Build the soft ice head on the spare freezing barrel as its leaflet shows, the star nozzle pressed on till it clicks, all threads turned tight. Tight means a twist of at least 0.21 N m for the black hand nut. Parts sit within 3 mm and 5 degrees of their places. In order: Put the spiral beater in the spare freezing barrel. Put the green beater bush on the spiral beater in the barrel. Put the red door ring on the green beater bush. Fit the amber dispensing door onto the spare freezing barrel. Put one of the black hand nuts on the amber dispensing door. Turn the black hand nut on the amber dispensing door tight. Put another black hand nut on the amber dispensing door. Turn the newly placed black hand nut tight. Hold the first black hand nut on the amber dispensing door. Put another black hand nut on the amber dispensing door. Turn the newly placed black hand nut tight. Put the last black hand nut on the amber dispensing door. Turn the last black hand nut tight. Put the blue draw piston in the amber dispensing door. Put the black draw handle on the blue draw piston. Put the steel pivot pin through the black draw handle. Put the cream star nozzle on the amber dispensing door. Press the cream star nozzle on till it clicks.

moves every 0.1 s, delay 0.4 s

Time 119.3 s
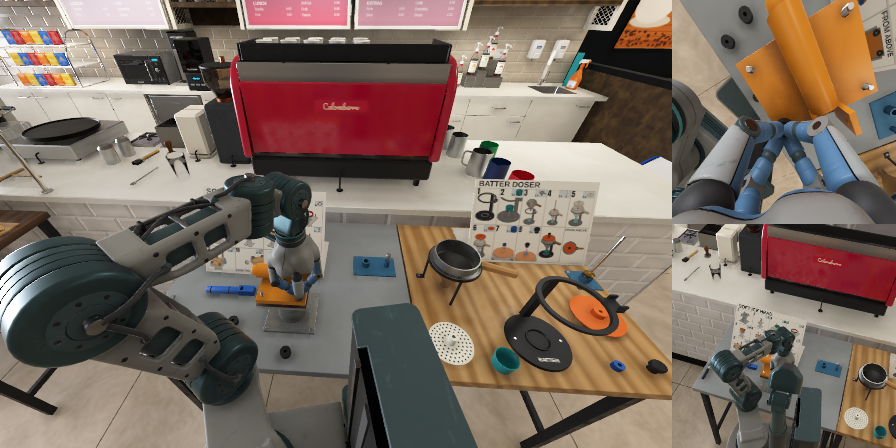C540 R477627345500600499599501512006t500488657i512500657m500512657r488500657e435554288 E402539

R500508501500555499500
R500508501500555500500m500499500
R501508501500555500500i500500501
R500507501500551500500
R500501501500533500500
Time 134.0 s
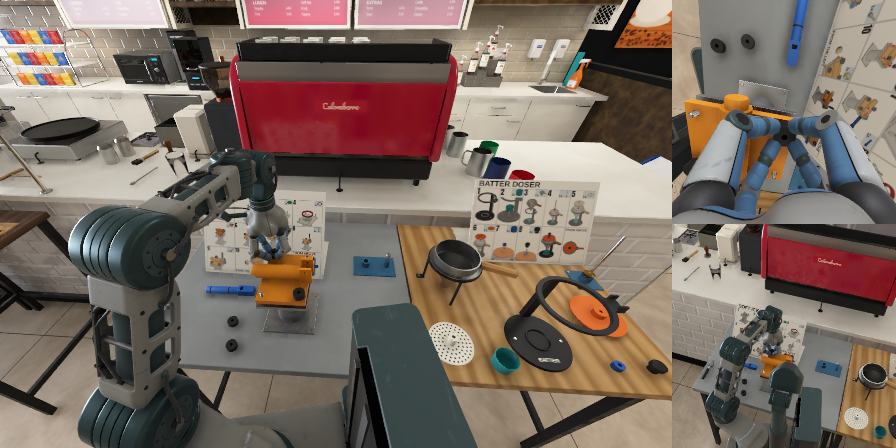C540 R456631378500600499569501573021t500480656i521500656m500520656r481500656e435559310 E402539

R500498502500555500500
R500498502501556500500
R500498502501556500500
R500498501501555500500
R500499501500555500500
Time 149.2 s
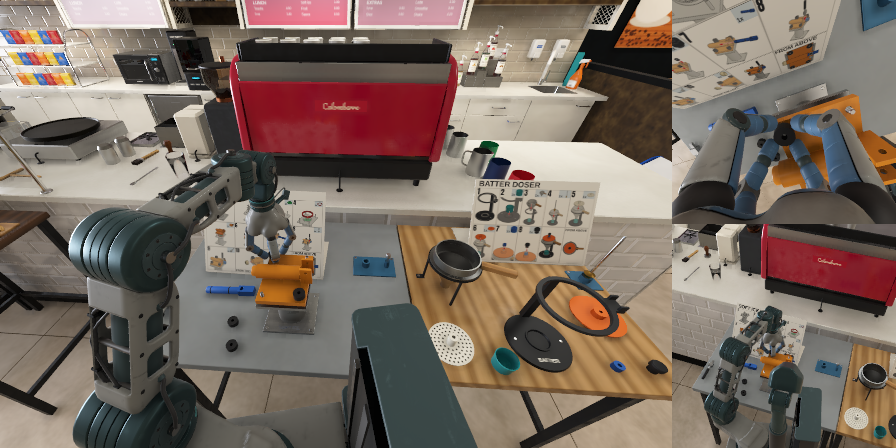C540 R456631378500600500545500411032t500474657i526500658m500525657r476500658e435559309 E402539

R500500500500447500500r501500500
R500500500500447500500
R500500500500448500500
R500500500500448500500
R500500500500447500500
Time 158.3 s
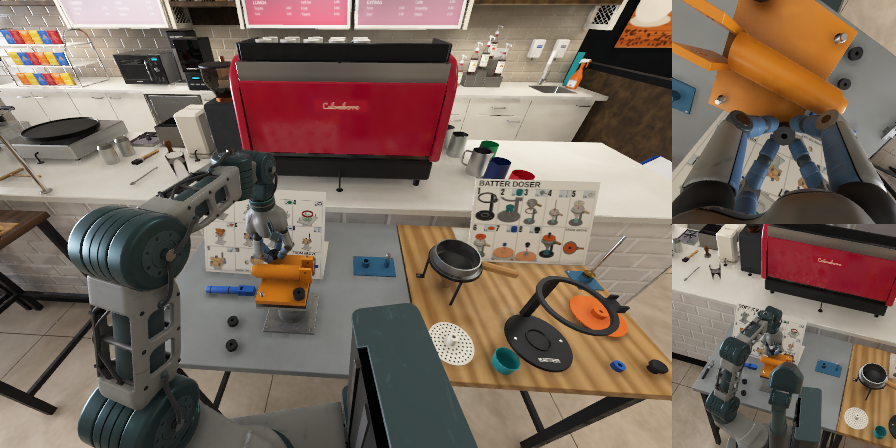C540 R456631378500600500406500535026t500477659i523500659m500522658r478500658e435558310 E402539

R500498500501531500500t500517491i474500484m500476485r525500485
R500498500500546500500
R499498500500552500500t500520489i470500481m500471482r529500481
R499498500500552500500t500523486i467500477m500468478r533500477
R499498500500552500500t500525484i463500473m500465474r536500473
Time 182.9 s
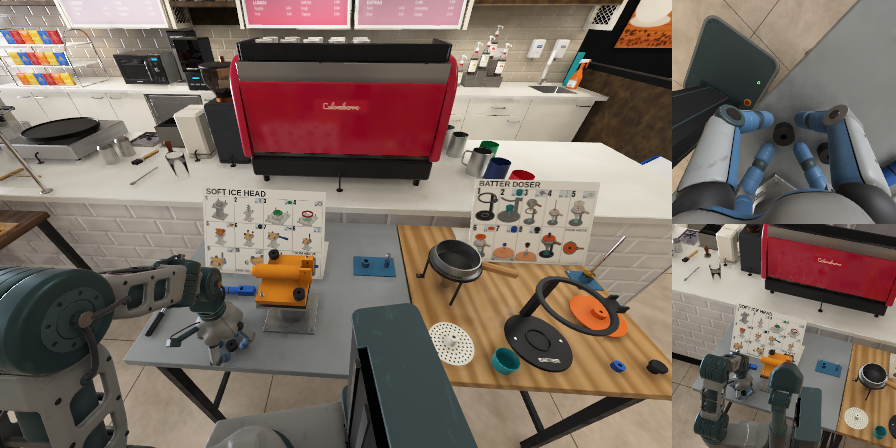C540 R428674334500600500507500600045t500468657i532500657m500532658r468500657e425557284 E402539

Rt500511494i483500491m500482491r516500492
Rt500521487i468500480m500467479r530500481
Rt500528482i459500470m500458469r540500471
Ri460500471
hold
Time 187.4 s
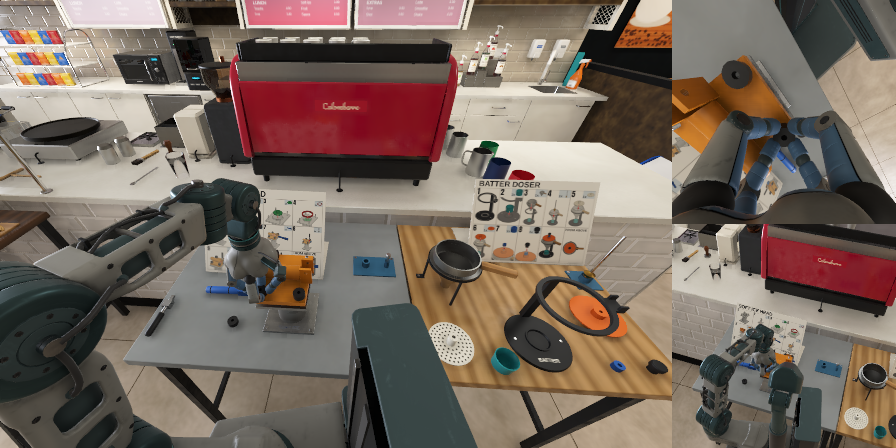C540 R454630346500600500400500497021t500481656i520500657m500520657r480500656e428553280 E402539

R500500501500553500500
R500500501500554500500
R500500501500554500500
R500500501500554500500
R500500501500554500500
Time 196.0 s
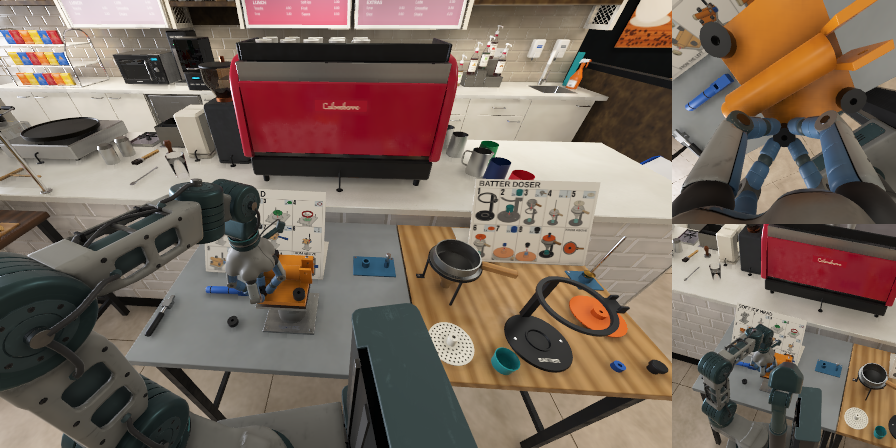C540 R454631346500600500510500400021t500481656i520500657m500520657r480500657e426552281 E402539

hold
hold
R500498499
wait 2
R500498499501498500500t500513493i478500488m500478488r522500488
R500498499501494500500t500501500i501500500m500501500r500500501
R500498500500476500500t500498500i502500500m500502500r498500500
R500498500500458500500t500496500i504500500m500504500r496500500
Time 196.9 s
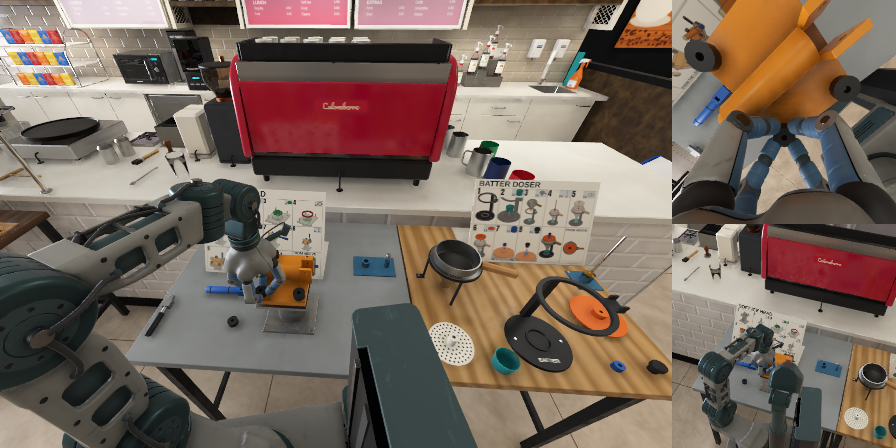C540 R454631346500600500499500400021t500481656i520500657m500520657r480500657e426552281 E402539

R501499500500449500500t500493500i506500500m500507500r493500499
R500500499500447500500t500492500i507500500m500507500r492500499
R500500500500447500500i505500500
R500500500500447500500t500498500m500502500r497500500
R500500500500447500500
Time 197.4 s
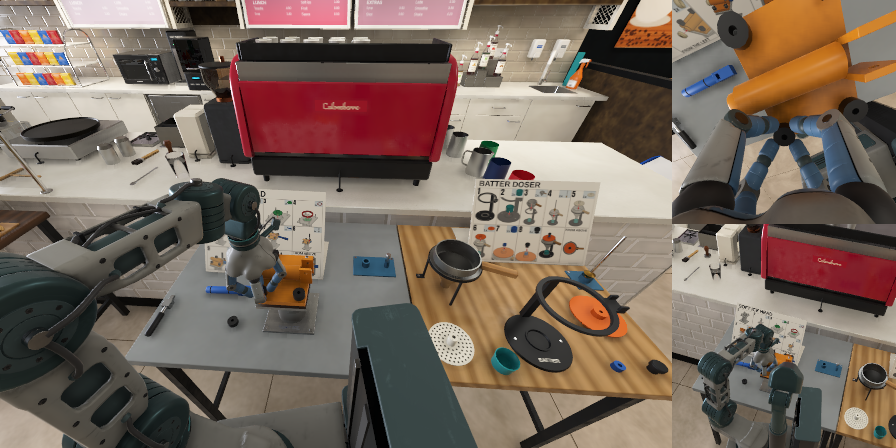C540 R454630346500600500541500409029t500477657i524500657m500524657r476500658e426552281 E402539

R500500500500447500500
R500500500500447500500
R500500500500447500500
R500500500500447500500
R500500500500447500500e503503499
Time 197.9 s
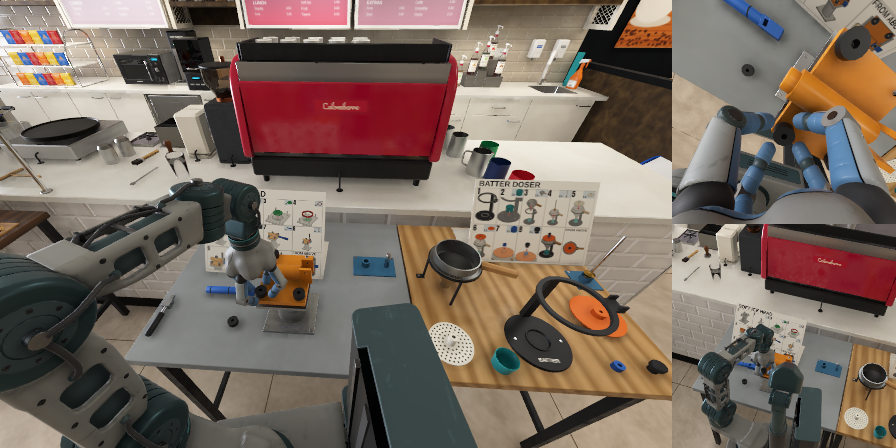C540 R454630346500600500599500483041t500470657i529500657m500530657r470500657e426552281 E402539

R500500500500447499500
R500500499500447499500
R500500501500448500500
R500500501500448500500
R500499500500447499500
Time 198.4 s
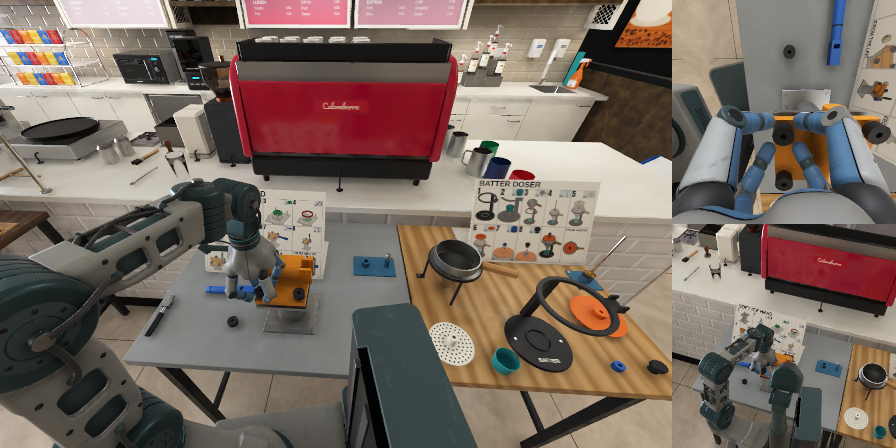C540 R454630346499600500569500572041t500471657i530500657m500530657r470500657e427552280 E402539

R500500500500447499500
R500500500500447500500
R500500500500447500500
R500500500500447499500
R500500500500451499500
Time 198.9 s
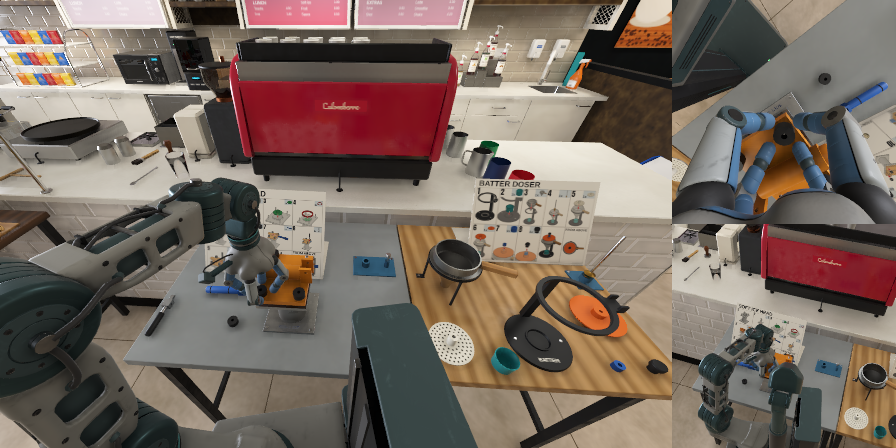C540 R454630346500600500479500598041t500471657i530500657m500530657r470500657e427552280 E402539

R500500500500469500500
hold
hold
hold
R500499500500500500500
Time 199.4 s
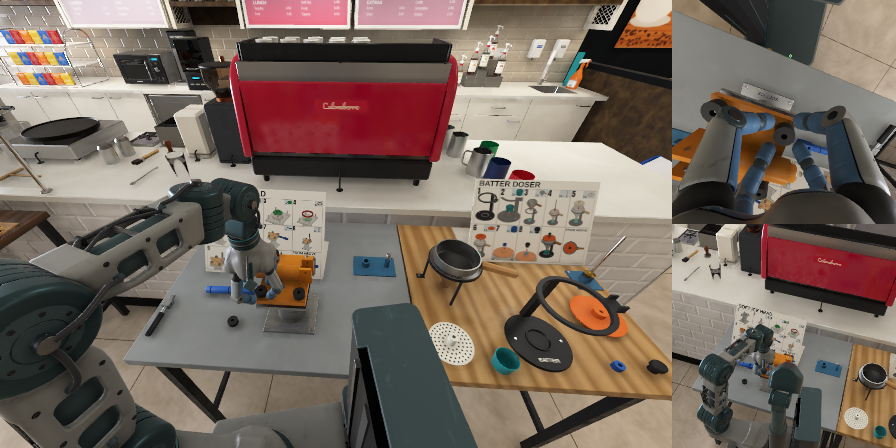C540 R454630346500600500409500542041t500471657i530500657m500530657r470500657e428553280 E402539

Rt500505500i495500500m500494500r505500500
R500500500t500511500i489500500m500488500r511500500
Rt500511500i489500500m500488500r511500500
Rt500502500i496500499m500496499r503500499
Rt500509494i484500491m500483490r515500492
Rt500520488i469500480m500468479r530500481
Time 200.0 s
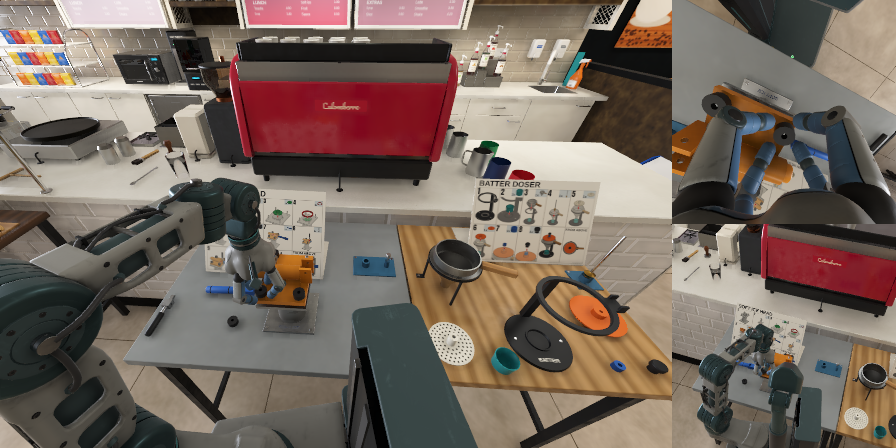C540 R454630346500600500408500538039t500471657i529500657m500529657r471500657e428553280 E402539

R500500500500504500500t500526483i461500472m500460471r538500473
R500499500500522500500t500520489i469500480m500468479r530500481
R500499500500541500500t500516491i474500484m500473483r525500485
R500499500500551500500t500517491i472500483m500471482r527500484
R500499500500553500500t500520489i468500479m500467478r531500480
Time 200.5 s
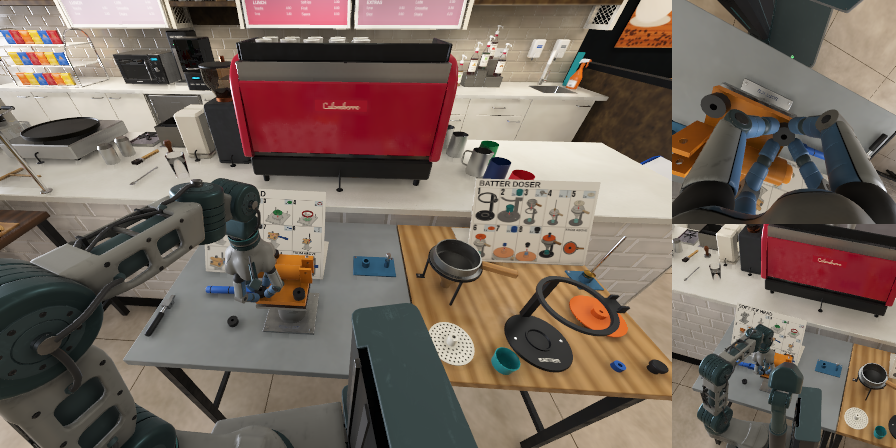C540 R454631346500600500408500539023t500479656i521500656m500521657r479500656e428553280 E402539

R500499500500553500500t500523486i465500475m500464474r534500476
R500499500499553500500t500524486i464500474m500462473r536500475
R500499500499554500500
R500499500500554500500i464500474
R500498500500553500500
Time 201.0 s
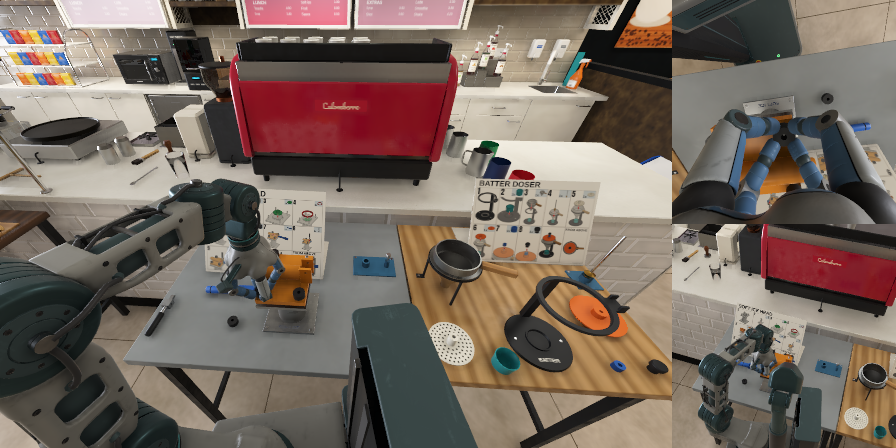C540 R454631346500600500463500593022t500480655i520500656m500520656r480500656e427552280 E402539

R500499500500553500500
R500499500500553500500
R500498500501553500500
R500499500500553501500
R500499500500553501500
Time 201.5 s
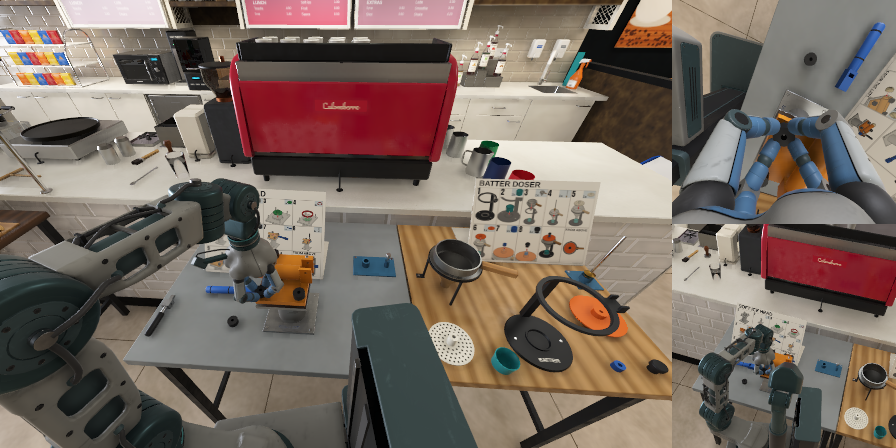C540 R454631346500600500549500587022t500480655i520500656m500520656r480500656e427552281 E402539

R500499500500554500500
R500498500500554500500
R500499500500553500500
R500499500500553500500
R500498500500553500500
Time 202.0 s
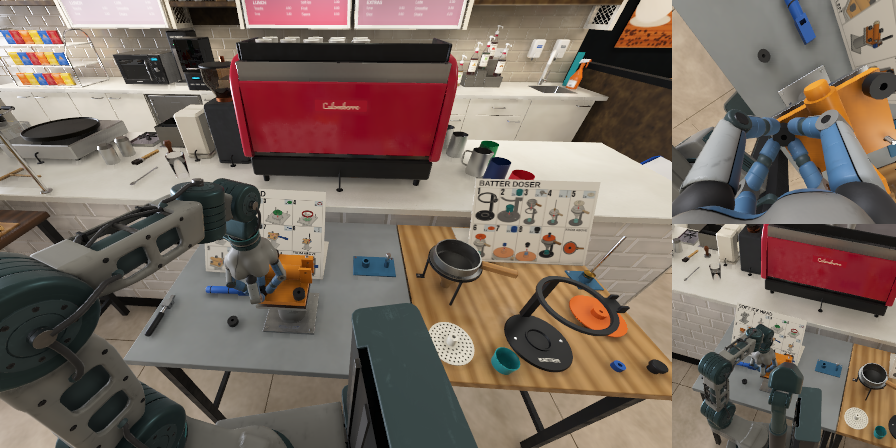C540 R454631346500600500600500508022t500480655i520500656m500520656r480500656e427552281 E402539

R500499500500554500500
R500499500501554500500
R500499500501550500500
R500499500500531500500
R500498500500511500500
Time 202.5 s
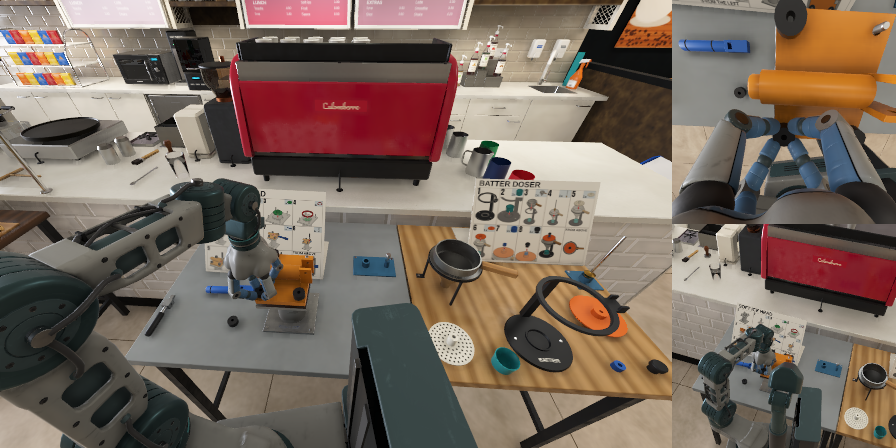C540 R454631346500600500562500422022t500480655i520500656m500520656r480500656e427552281 E402539

R500498500500502500500t500521488i466500477m500465476r533500478
Rt500516492i473499484m500472483r526499485
Ri474499484m500473483r525499485
Ri474499484r525499485
Ri474499484r525499485
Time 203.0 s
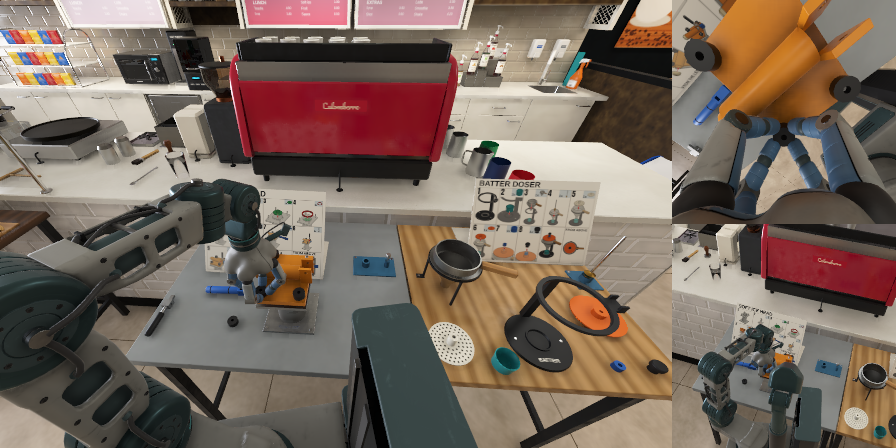C540 R454631346500600500499500400022t500480655i520500656m500520656r480500656e426552281 E402539

R500499500500499500500t500508496i486500493m500485492r513500493
R500499500500498500500t500500499i499500500m500499500r501500500
R500499500500486500500t500498500i502500500m500502500r498500500
R500499500500466500500t500496500i504500500m500504500r496500500
R500499500500452500500
R500500500500448500500t500497500
R500500500500447500500t500499500i502500500m500503500r498500500
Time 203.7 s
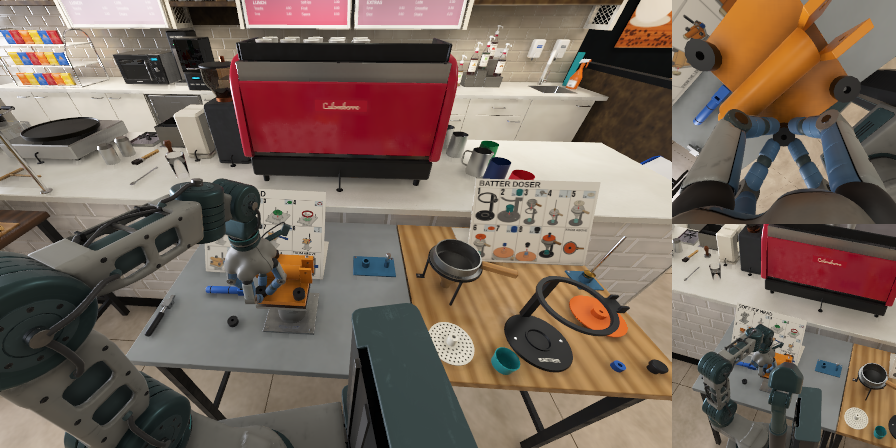C540 R454631346500600500500500400024t500479656i521500656m500521657r479500656e426552281 E402539

R500500500500447500500t500498501i503500501r497500501
R500500499500447500500t500498501i503500501m500503501r497500501
R500500500500447500500t500497501i503500501m500503500r497500501
R500500500500447500500
R500500500500447500500
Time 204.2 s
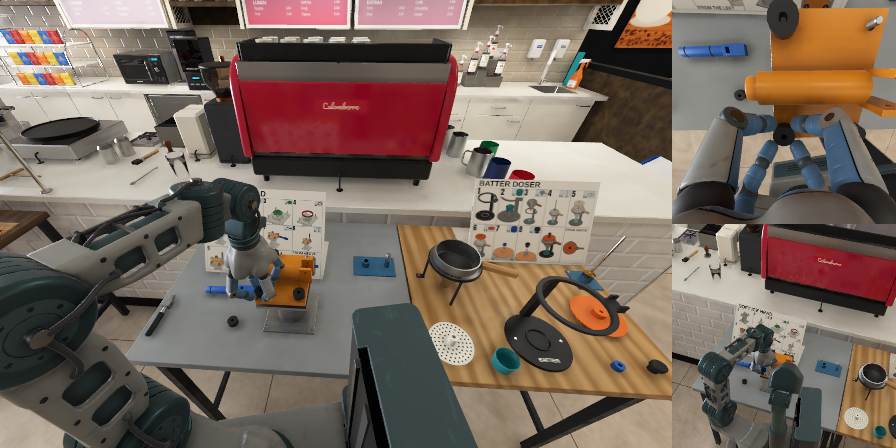C540 R454630346500600500579500439033t500474656i526500656m500526657r474500656e426552281 E402539

R500500500500447500500i501500500m500501500
R500500500499447500500e504502500
R500500500499447500500
R500500499500447500500
R500500501500447500500
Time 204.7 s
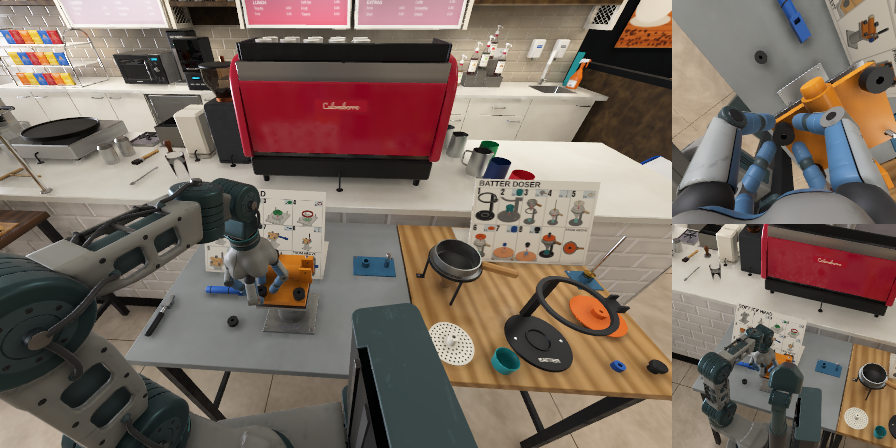C540 R454630346500600500598500522039t500471657i528500657m500529657r471500657e426552281 E402539

R500500501500447500500
R500500499500448500500
R500500500500448500500
R500500500500447499500
R500500500500447499500
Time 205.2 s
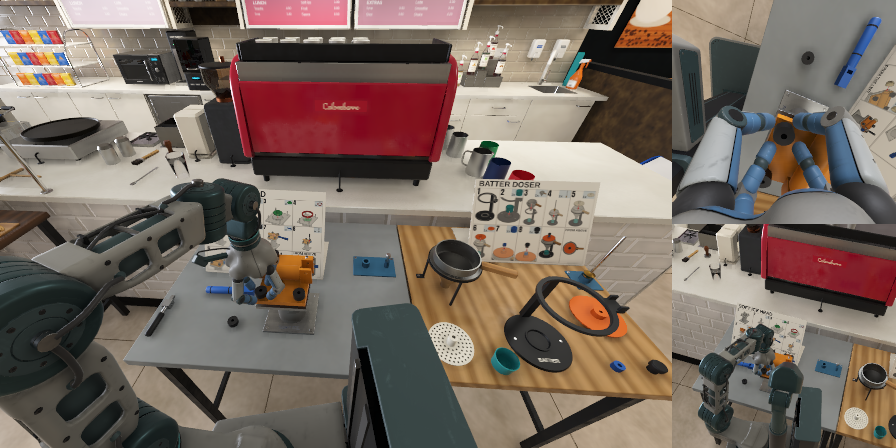C540 R454631346500600500536501593039t500471657i529500657m500529657r471500657e427552280 E402539

R500500500500447500500
R500500500500447500500
R500500500500459500500
R499500500500480500500
hold
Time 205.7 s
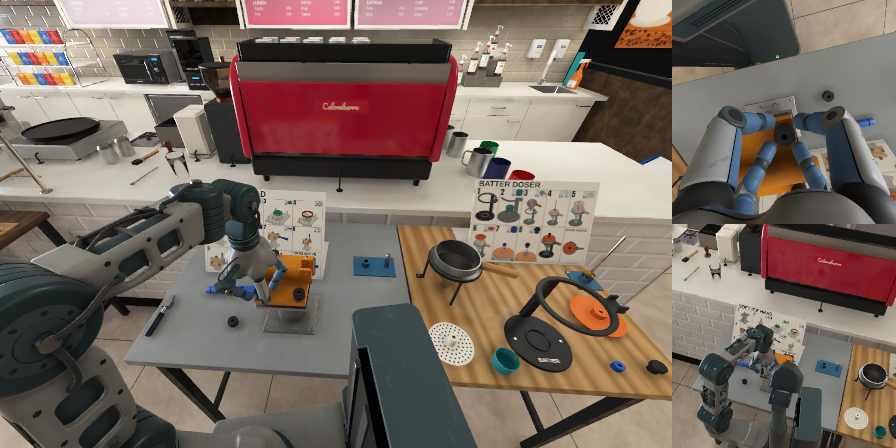C540 R454631346500600500443500582039t500471657i529500657m500529657r471500657e428553280 E402539

R500500500
R500499500500500500500
hold
R500500500
hold
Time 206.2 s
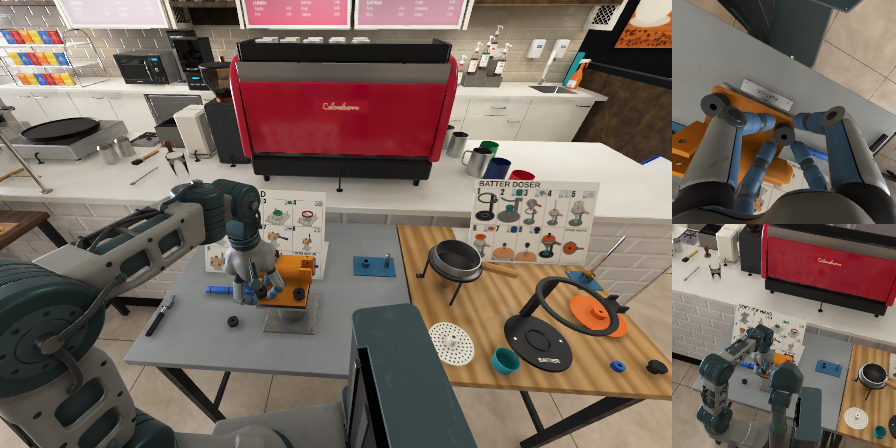C540 R454631346500600500408500539039t500471657i529500657m500529657r471500657e428553280 E402539

hold
R500501499
hold
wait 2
Rt500511500i488500500m500489500r511500500
hold
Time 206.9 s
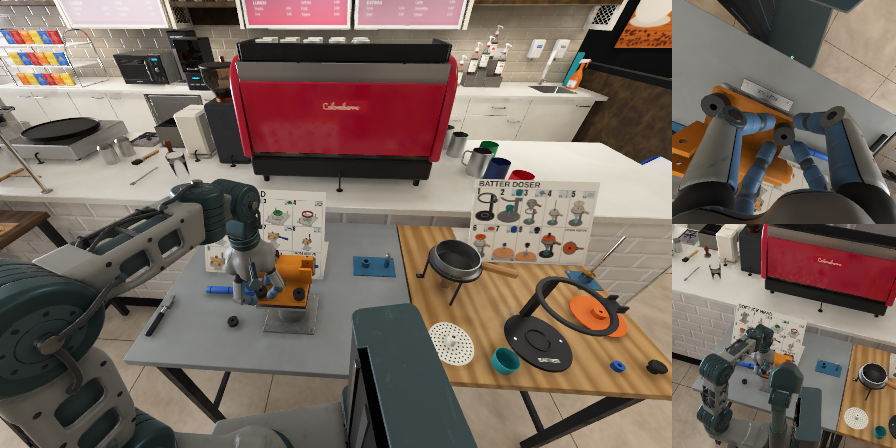C540 R454631346500600500408500538039t500471657i529500657m500529657r471500657e428553280 E402539

Rt500510500m500489500r510500500
Rt500505497i491500495m500491496r511500495
R500501500t500515490i475500484m500475484r527500483
Rt500524483i463500472m500462472r539500471
R500500500500512500500t500520488i469500479m500469479r533500478
R500499500500533500500t500516491i474500483m500474484r528500482
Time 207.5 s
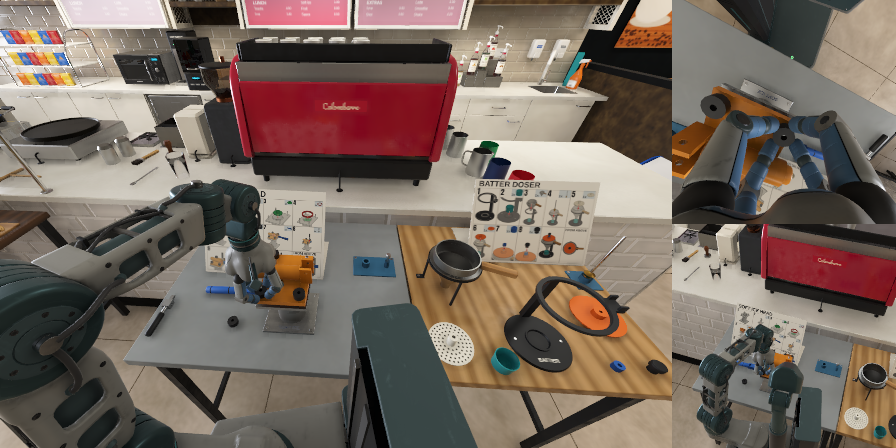C540 R454631346500600500408500539026t500478658i522500659m500523658r477500659e428553280 E402539

R500499500500548500500t500517490i472500482m500472482r530500480
R500499500500552500500t500520489i469500479m500468479r534500477
R501499500500553500500t500522487i465500476m500465476r537500474
R501499500500554500500t500523486i464500474m500463474r539500472
R501499500500554500500
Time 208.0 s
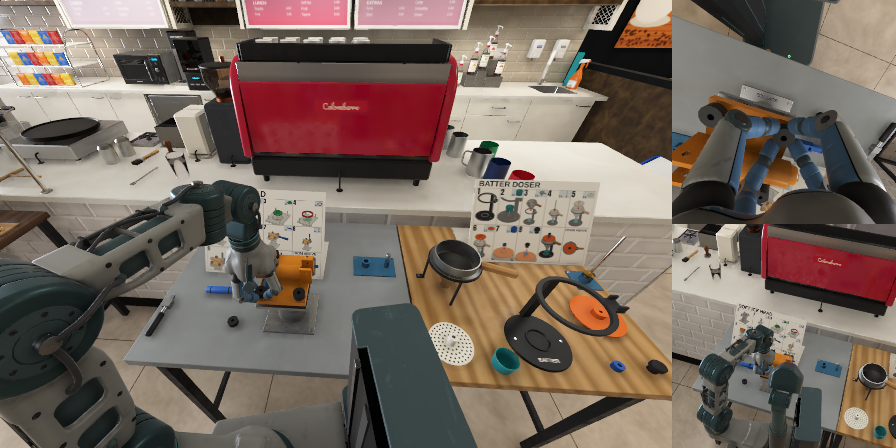C540 R454631346500600500418500558024t500479656i520500656m500522656r478500657e428553280 E402539

R501499500500553500500
R501499500499553500500
R501499500499554500500
R501499500500554501500
R501499499501553500500
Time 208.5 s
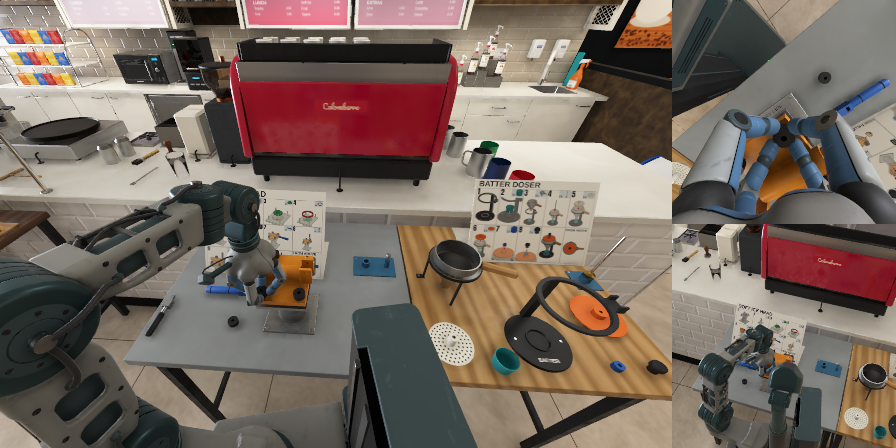C540 R454632346500600500511500599023t500480655i520500656m500522656r478500657e427552280 E402539

R501499499500553500500
R501499499500554501500
R501499499500554501500
R501499499500553500500
R501499499500553500500
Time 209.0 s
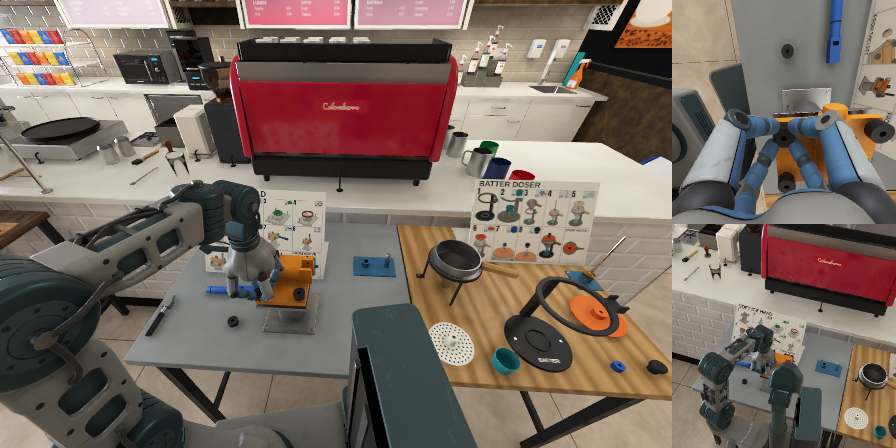C540 R454632346500600500584500554023t500480655i520500656m500521656r478500657e427552280 E402539

R501499498500553501500
R501499498500554501500m499463473
R500499498500554500500
R500499498500553500500
R500499499500553500500
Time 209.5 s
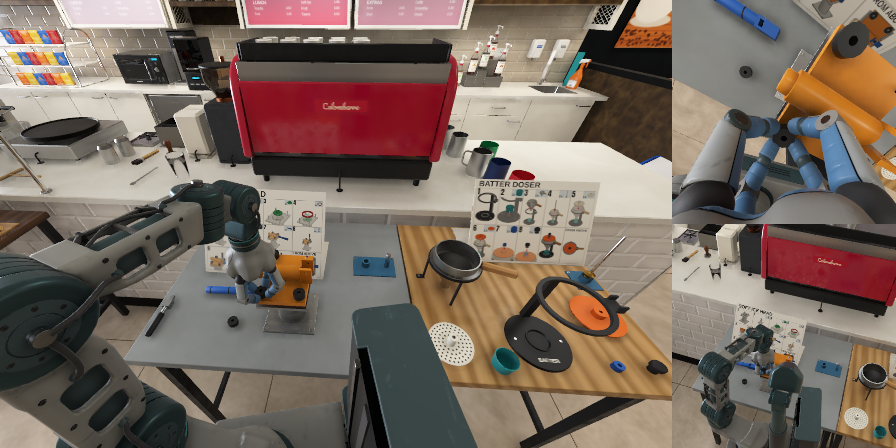C540 R454632346500600500592500460023t500479655i520500656m500521656r478500657e427552281 E402539

R500499499500542500500
R500499499500521500500
hold
Rt500522487m499463473r539500471
Rm499463473
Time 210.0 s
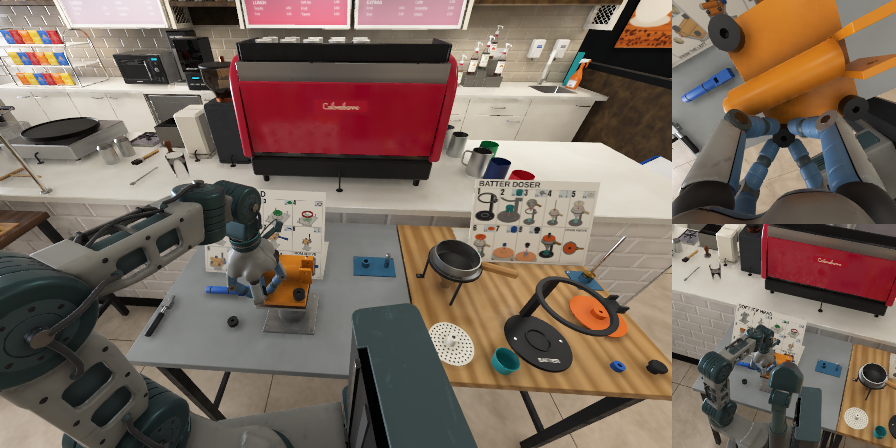C540 R454632346500600500518500402023t500479655i520500656m500521656r478500657e427552281 E402539

R499499499500499500500t500512494i480500489m499480489r522500488
R499499499500498500500t500501500i499500500m500501500r500500501
R500499499500486500500t500498500i502500500m500502500r498500500
R500499499500466500500t500496500i504500500m500504500r496500500
R500500499500452500500
R499500499500447500500
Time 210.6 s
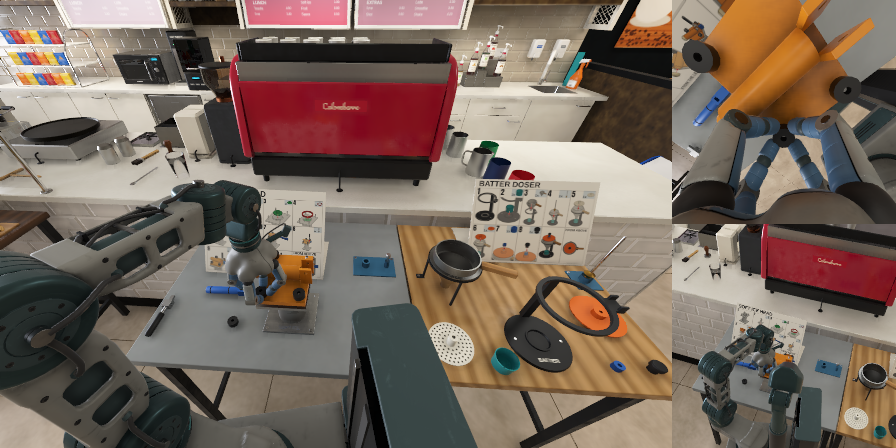C540 R454632346500600500499500400023t500479655i520500656m500521656r478500657e426552281 E402539

R500500500500447500500t500499500i504500500m500502500r497500500
R500500500500447500500t500498501m500503500
R500500500500447500500t500497502i504500501m500503501
R500500500500447500500
R500500500500447500500t500498501r499500501
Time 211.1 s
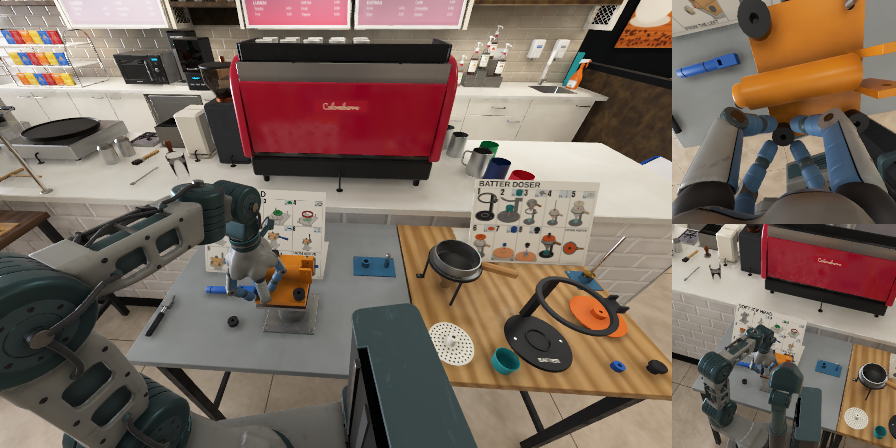C540 R454631346500600500558500418032t500475656i524500657m500526656r474500657e426552281 E402539

R500500500500447500500
R500499500500447500500t500499500i501500500m500501500r499500500e503503499
R500499501500447500500
R500500499500447500500
R500500501500447500500
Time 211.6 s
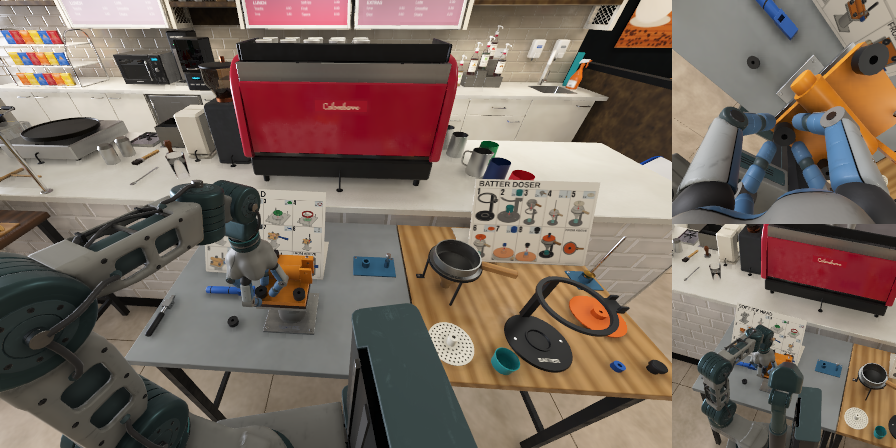C540 R454631346500600500600500502038t500472658i529500657m500529657r472500657e426552281 E402539

R500500500499447500500
R500500499500447499500
R500500500500447500500
R500500500500447500500
R500500501500448500500
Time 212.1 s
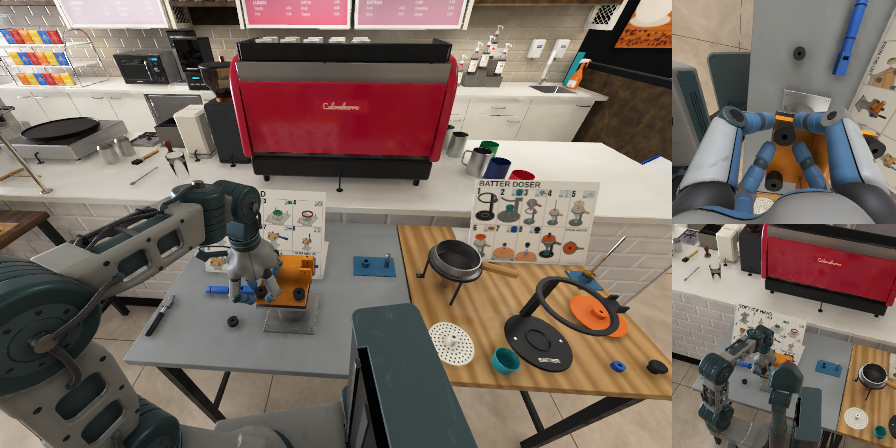C540 R454631346500600500554500584040t500471658i529500657m500530657r471500657e427552280 E402539

R500500500500448499500
R500500500500447499500
R500500500500447500500
R500500500500459500500
R500500500500480500500
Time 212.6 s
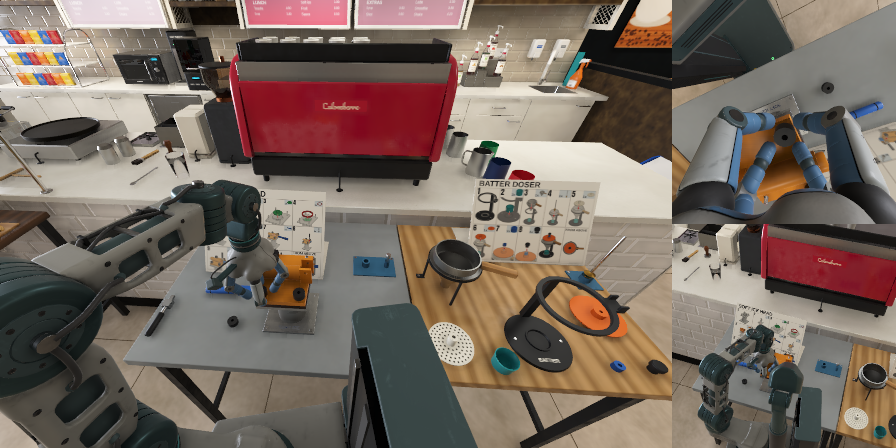C540 R454631346500600500460500592040t500471658i529500657m500530657r471500657e428553280 E402539

hold
hold
R500500500500500500500t500506500i494500500m500495500r505500500
Rt500512500i488500500m500489500r511500500
Ri488500500m500489500r511500500
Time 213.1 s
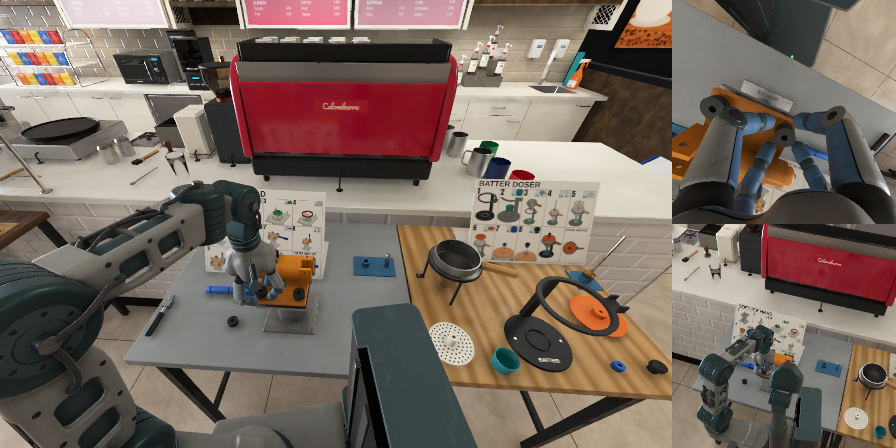C540 R454631346500600500408500539040t500471658i529500657m500530657r471500657e428553280 E402539

Rt500506500i495500500m500495500r505500500
Rt500506497i493500497m500493497r507500497
Rt500516491i477500487m500477487r523500487
R500500500500504500500t500525485i465500476m500465477r535500477
R500500500500521500500t500526483i462500472m500462473r537500473
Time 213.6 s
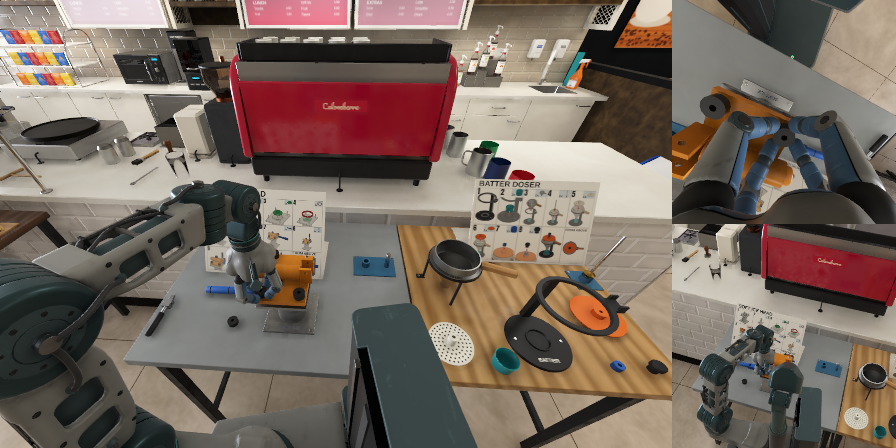C540 R454631346500600500408500538025t500479659i521500658m500523658r478500658e428553280 E402539

R500499500500540500500t500527482i461500471m500461471r539500472
R500499500500550500500m500461471
R500499500500552500500i461500471r539500472
R500499500500552500500
R500499500500552500500
R500499500500552500500
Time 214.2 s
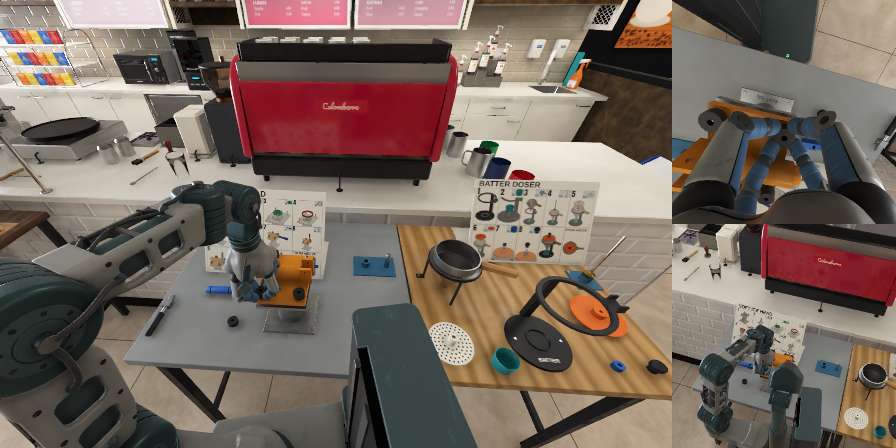C540 R454631346500600500423500564021t500481657i520500657m500521657r480500657e428553280 E402539

R501499500500552500500
R501499500500553500500
R501499500500553500500
R501499500500552501500
R501499500500552501500
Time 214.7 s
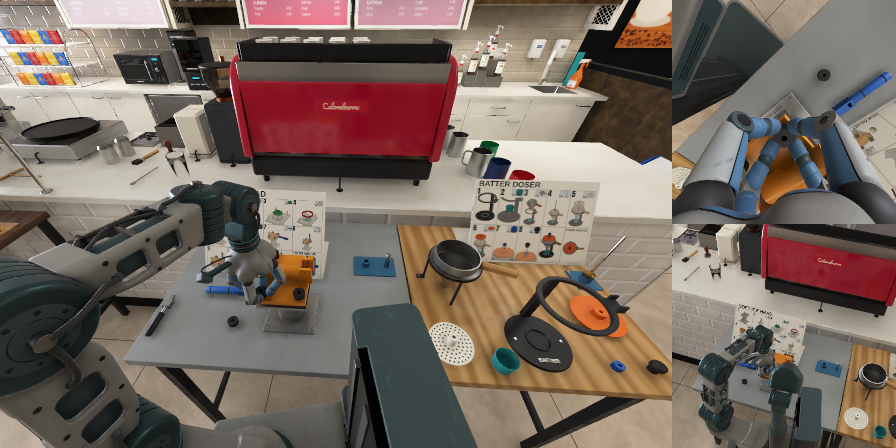C540 R454632346500600500508500600021t500481657i520500657m500521657r480500657e427552280 E402539

R501498500500552500500
R501498500500552500500
R501499499500552500500
R501499499500552500500
R501498499500553500500
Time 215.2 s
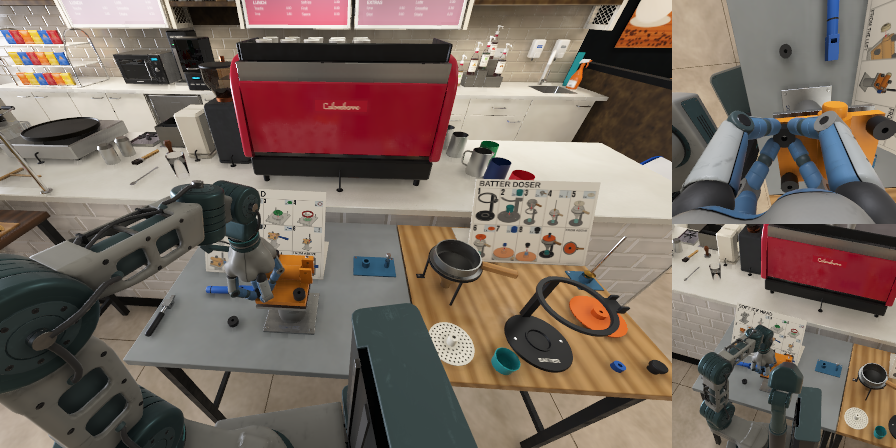C540 R454632346500600500586500550021t500481657i520500657m500521657r480500657e427552281 E402539

R501498499500551501500
R501498499500541501500
R501498499500529500500
R501498499500516500500
R501498499500507500500
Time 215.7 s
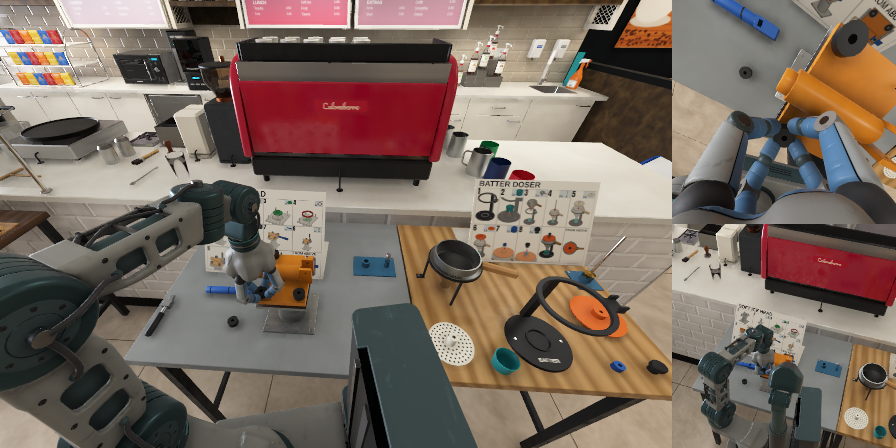C540 R454632346500600500591500459021t500481657i520500657m500521657r480500657e427552281 E402539

hold
hold
Rt500521488i469500479m500469480r531500480
Rt500507497i489500495m500489495r511500495
Rt500499500i501500500m500501500r499500500
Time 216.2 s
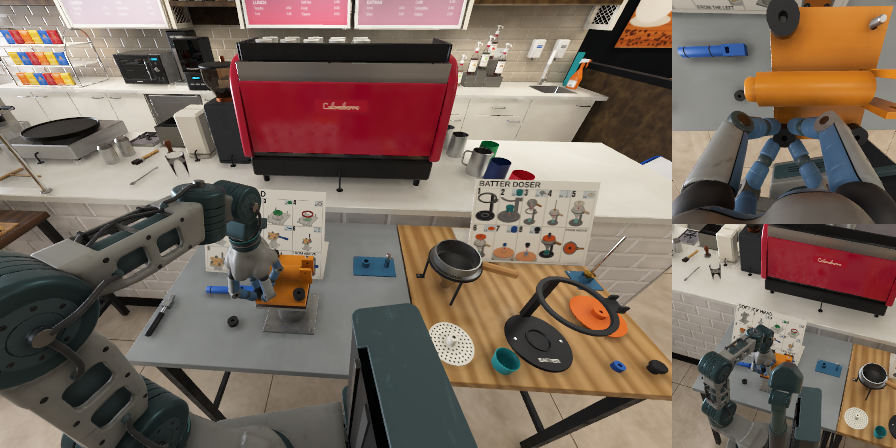C540 R454632346500600500565500424021t500481657i520500657m500521657r480500657e427552281 E402539

Rt500497500i503500500m500503500r497500500
Rt500495500i505500500m500505500r495500500
Rt500493500i507500500m500507500r493500500
R500500499t500493500i506500500m500505500
Rt500496500i504500500r497500500
Rt500499500i501500500
Rt500501500
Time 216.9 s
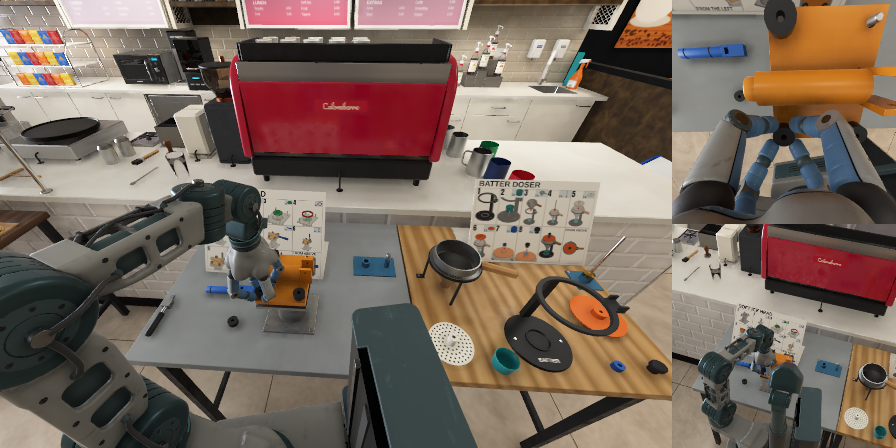C540 R454631346500600500564500423028t500477657i523500657m500524657r476500657e427552281 E402539

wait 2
R500486500t500496500i504500500m500504500r496500500
R499471500501498499500
R496462497507488497500
R493461494512476495500
R488467492512467493500
